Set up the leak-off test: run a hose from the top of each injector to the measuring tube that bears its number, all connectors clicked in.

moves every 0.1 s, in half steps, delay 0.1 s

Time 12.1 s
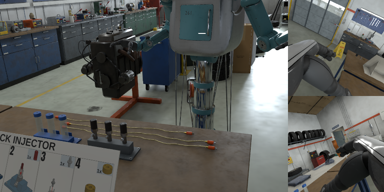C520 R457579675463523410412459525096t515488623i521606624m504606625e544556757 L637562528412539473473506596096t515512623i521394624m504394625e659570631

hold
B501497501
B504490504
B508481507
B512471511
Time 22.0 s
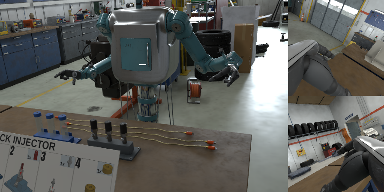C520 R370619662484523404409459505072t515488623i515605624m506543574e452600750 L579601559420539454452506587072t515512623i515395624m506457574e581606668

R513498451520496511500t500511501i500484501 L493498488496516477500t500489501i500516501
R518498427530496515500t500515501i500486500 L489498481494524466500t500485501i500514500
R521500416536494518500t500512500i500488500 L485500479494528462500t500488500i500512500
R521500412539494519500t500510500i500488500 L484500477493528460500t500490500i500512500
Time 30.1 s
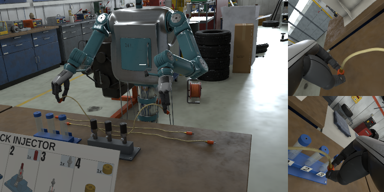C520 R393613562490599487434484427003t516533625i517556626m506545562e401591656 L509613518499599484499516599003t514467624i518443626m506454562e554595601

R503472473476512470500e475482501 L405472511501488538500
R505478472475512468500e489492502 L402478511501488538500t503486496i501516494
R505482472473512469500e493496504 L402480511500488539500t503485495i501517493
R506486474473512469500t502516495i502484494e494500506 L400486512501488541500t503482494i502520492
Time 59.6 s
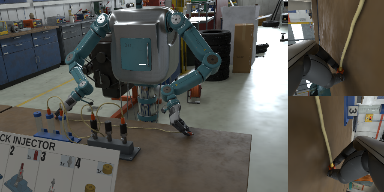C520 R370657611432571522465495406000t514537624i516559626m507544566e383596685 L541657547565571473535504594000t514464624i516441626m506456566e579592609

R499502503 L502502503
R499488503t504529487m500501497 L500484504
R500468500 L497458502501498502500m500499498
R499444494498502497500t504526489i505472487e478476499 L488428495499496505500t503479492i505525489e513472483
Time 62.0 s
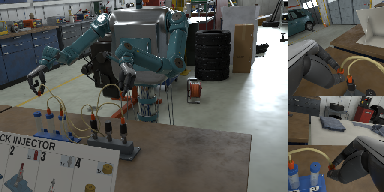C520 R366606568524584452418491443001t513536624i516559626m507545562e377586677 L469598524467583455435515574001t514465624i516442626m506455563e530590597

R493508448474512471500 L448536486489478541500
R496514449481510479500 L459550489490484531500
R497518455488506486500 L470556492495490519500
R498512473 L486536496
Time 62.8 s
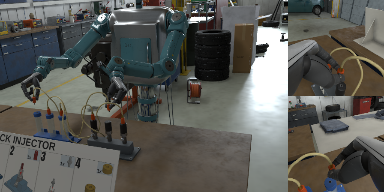C520 R365609554536568436413500451001t513536624i518559626m507545562e385588668 L457609521454568443422500563002t515465624i517442626m506455562e519594604

hold
hold
Rt505515495
hold
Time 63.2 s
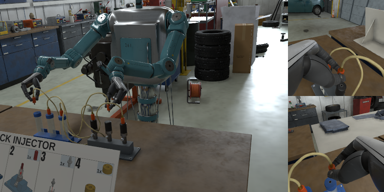C520 R365609554536568436413500451002t513536624i515560626m507545562e385588668 L457609521454568443422500563002t515466625i516442626m506455562e519594604

hold
hold
hold
hold
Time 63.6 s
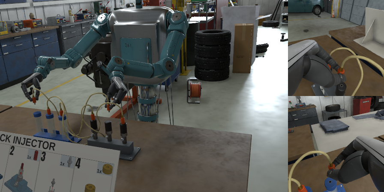C520 R365609554536568436413500451002t515536624i515560626m507545562e385588668 L457609521454568443422500563002t515466625i516442626m506455562e519594603

Lt502485495m500500501
hold
hold
Rt502515495
R502502499 L499504498
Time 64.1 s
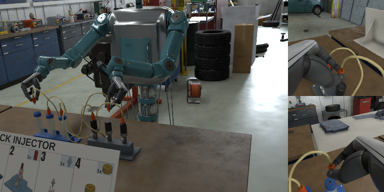C520 R365609554536568436413500451002t515536624i515560626m507545562e385588668 L457609521454568443422500563002t515466625i516442626m506455563e519594603

R505514493 L496514493498500501500
R509528488497500499500 L491526489
R509532488 L490532490497500499500
R507532492 L491532492
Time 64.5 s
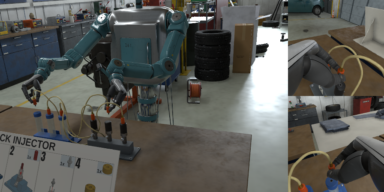C520 R367613553536568436413499451002t514536624i515560626m507545562e387589667 L456613519454567442422500563002t515466625i516442626m506455563e517593604

R504526495 L495526496
R502520496 L499518498
R501512497 L501512497t501485495
R499510498 L501510497
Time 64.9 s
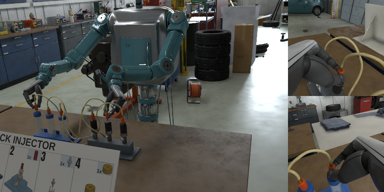C520 R367618552536567435413499451002t514536624i515560626m507545562e388590666 L455618518454567442422501563002t515466625i516442626m506455563e516593604

R499510498 L500508500
R500510500 L501510502t501483494i503516494
Rt501516495i503484494 L500510500t501480492i503519492
R500508500t501519493i504480492 Lt501478491i504522490
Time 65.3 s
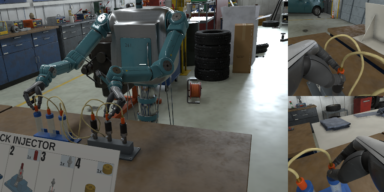C520 R367619551536567435413499451001t515536624i516559626m507545562e389590666 L455619518454567441422501562002t515465625i516442626m506455563e516594605

Rt501522491i504477490 Lt502475490i505525489
Rt502525490i504475488 Lt502473488i505527487
Rt502528488i502472486 Lt503470486i506530485
Rt503531486i503470484
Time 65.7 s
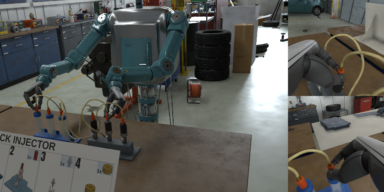C520 R367619552536567435413499451001t514536625i517558626m507545562e389590666 L455619518454567441422501563001t515465624i516442626m506455563e516594605

Ri506470485 Lt502471487
Rt504530486 L500506500499500498500
R497510499 L499510498497500495500
R497516499502502499500 L497514499495500491500
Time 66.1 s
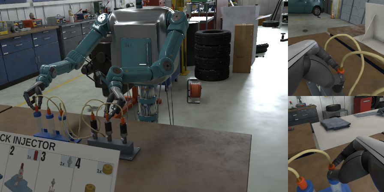C520 R367619551536567435413499451001t514536624i516558626m507545562e389590666 L455619518454566441422502563001t515465624i516442626m506455563e516594605

R499520498 L497518499
R500524500 L499522498
L501520497
hold
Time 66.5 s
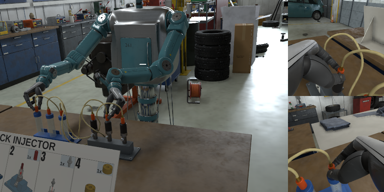C520 R367620551535567434412499452001t514536624i516558626m507545562e389591665 L455620518456566439422506563001t515465624i516442626m506455563e515594605

hold
R497526499505500497500 L501522497
R497530499 L501528497504500500500
R500536500 L501532497
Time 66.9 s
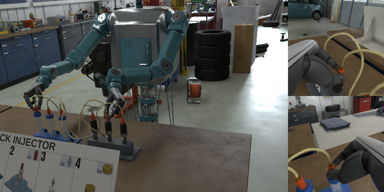C520 R367620551536566434412500452001t515536624i516558626m507545562e389590665 L455620519456565439422506563001t516465624i516442626m506455563e515594605

R500540500 L501536497
Rt503531486 L501532497t503471487
R500532500
hold
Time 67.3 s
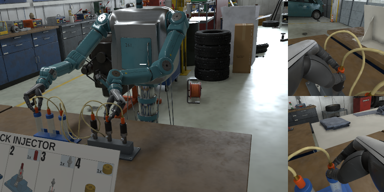C520 R367621551536566434412499452001t517536624i516558626m507545562e390590665 L455621518455565439422505563001t517464624i516442626m506455563e515594606

hold
R500516500503500498500 L499514498502500499500
R500504500502500499500t501524490i504477490e493500508 L500504500500500500500t501478491i504524489
R499502498500500500500t500508498i501492498 L500502500t500492498i501508498
Rt501500500i500501500 Lt501500500i500499500
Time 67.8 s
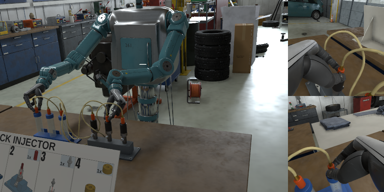C520 R367621551536566434413500452002t516535625i517558626m507545562e389591666 L455621518455565439422505563001t517465624i516442626m506455563e516595606

Rt501499500 Lt501501500i500499500
R500504500t501499500i500502500 Lt501502500i500499500
Rt500498500i499502500 Lt500502500i500499500
Rt500495499i499505499m500500502 Lt499505499i499494499m500500502
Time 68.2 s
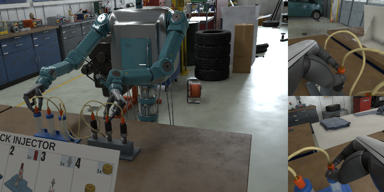C520 R367621551536566434413500451005t517533625i516560626m507545562e389591666 L455621518455565439422505563005t518467624i516439626m506455563e516595606

Rt499492499i499507499m500497504 Lt498508500i499492499
Rt499495500i500505500m500499505 Lt498505500i499494499m500501507
Rm499499508 Li500498500m500501504
Rt499500500 Lm500501507
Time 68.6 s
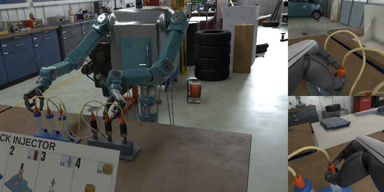C520 R367621551536566434413500452014t516526624i515567625m507544567e389591666 L455621518455565439422505563014t516473624i515432625m507456567e516595606

Rm499500505 Li500501500m500500505
Rm500500502 Lm500500505
Rm500500502
R499498503m500500502 L502498503
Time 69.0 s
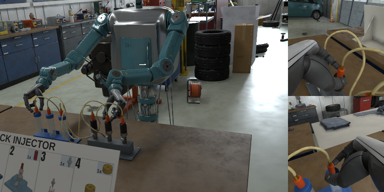C520 R367621551536566434413500452014t515527624i516567626m506543572e389591666 L455621518455565439422505563014t515474624i515433625m507457573e516595606

R490486522 L515486521e528514500
R480472546 L531474542
R478462566 L541466562
R481460578t500498500i500502500 L545460573t500503500i500497500
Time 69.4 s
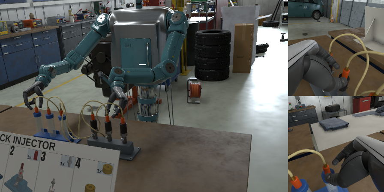C520 R364617558536566434412499452014t515526624i516567626m506543574e384592675 L459617525455565439422505563014t515473624i515433625m507456574e524600608

R485462585t500492500i500508500 L549460580t500508500i500491500
R492464586t500488500i500512500 L547464581t500512500i500488500e552528525
R499468582 L543470579
R501472573 L538474570
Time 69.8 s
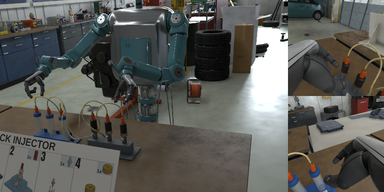C520 R361609576536566434412499452027t515518624i516576626m506543574e377592693 L469609542455565439423505563027t515482624i515424626m507456574e535606614

R501478562e479484563 L531480558
R502486547e484484548 L524486546
R503492526e493490527 L512494525
R502498508 L502498508
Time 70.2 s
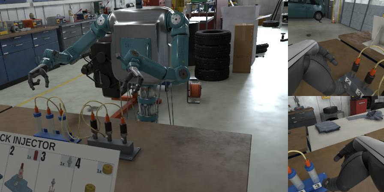C520 R362605588536566434412499452032t515514624i516579626m506543574e374590703 L475605553455565439423505563032t515486624i515421625m507456574e539609617

L500500500
hold
hold
hold
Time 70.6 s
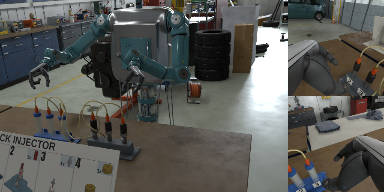C520 R362605588536566434413500452032t515514624i516579626m506543574e374590703 L475605554455565439422505563032t515486624i515421625m507456574e539609618

hold
hold
hold
hold
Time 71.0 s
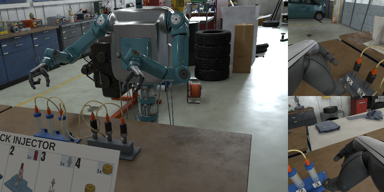C520 R362605588536566434413500452032t515514624i516579626m506543574e374589703 L475605554455565439422505563032t515486624i515421625m507456574e539609618

hold
hold
hold
hold
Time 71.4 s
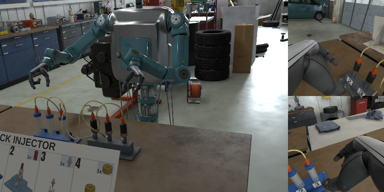C520 R362605588536566434413500452032t515514624i516579626m506543574e374589703 L475605554455565439422505563032t515486624i515421625m507456574e539609618

done
